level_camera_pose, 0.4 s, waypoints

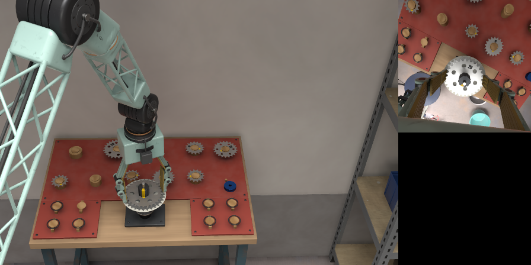R -141 1224 1137, 0 100 0, 93 0 37, 116. Base. Camera 1343, 2 65 76, 100 -3 0
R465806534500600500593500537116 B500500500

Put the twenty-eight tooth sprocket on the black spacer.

R465806534500600500593500537131
